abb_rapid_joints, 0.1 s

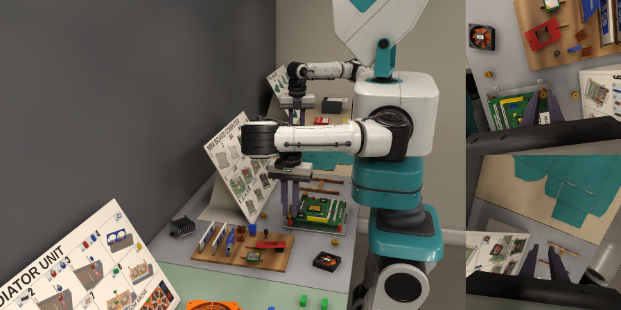R joints 98 71 -88 122 -83 96 128, 370 -310 168, 0 0 -100, -97 -23 0, 26. L joints 95 28 -108 124 85 -75 5, 317 78 51, 0 0 -100, 100 -3 0, 19. Torso joints 400. Base. Camera 81 1303 722, 30 -88 -36, -95 -31 -3
T_ROB_R: MoveAbsJ [97.6,71.4,-88.1,121.8,-83.0,96.5,127.6], vmax, fine, tool0;
T_ROB_R: g_MoveTo 26.4;
T_ROB_L: MoveAbsJ [94.5,27.5,-107.7,124.4,84.7,-74.8,5.4], vmax, fine, tool0;
T_ROB_L: g_MoveTo 18.7;
Set_torso [399.8];
Set_base [0.0,0.0,0.0];

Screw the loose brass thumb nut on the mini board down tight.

T_ROB_R: MoveAbsJ [98.0,71.3,-87.9,121.6,-82.6,96.9,127.6], vmax, fine, tool0;
T_ROB_R: g_MoveTo 26.0;
T_ROB_L: MoveAbsJ [96.5,27.4,-109.0,124.7,85.5,-73.4,-23.4], vmax, fine, tool0;
T_ROB_L: g_MoveTo 13.9;
Set_torso [396.2];
